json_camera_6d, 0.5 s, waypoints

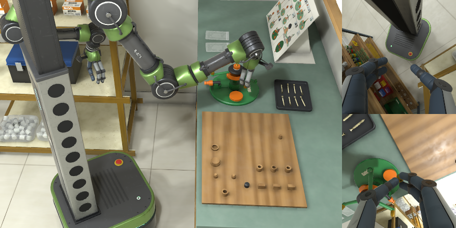R 304 -129 1753, -7 72 69, -46 59 -66, 0, tips 0 -9 145, 12 9 146, -12 7 146. L -350 -165 2044, 10 93 35, -63 -21 75, 49, tips 0 34 146, 12 -32 146, -12 -33 147. Base. Camera 2118, -1 -72 -69
{"right": {"position": [0.304, -0.129, 1.753], "rotation": [0.885, 0.362, -0.292, -0.460, 0.589, -0.665], "gripper": 0.000, "thumb": [0.000, -0.009, 0.145], "index": [0.012, 0.009, 0.146], "middle": [-0.012, 0.007, 0.146]}, "left": {"position": [-0.350, -0.165, 2.044], "rotation": [-0.774, 0.296, -0.560, -0.625, -0.214, 0.750], "gripper": 0.049, "thumb": [0.000, 0.034, 0.146], "index": [0.012, -0.032, 0.146], "middle": [-0.012, -0.033, 0.147]}, "base": [0.000, 0.000, 0.000]}

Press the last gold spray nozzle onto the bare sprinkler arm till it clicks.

{"right": {"position": [0.336, -0.183, 1.789], "rotation": [0.948, 0.265, -0.177, -0.310, 0.643, -0.700], "gripper": 0.000, "thumb": [0.000, -0.005, 0.143], "index": [0.012, 0.005, 0.145], "middle": [-0.012, 0.004, 0.145]}, "left": {"position": [-0.351, -0.165, 2.044], "rotation": [-0.779, 0.295, -0.553, -0.618, -0.211, 0.757], "gripper": 0.050, "thumb": [0.000, 0.034, 0.146], "index": [0.012, -0.033, 0.146], "middle": [-0.012, -0.033, 0.147]}, "base": [0.000, 0.000, 0.000]}
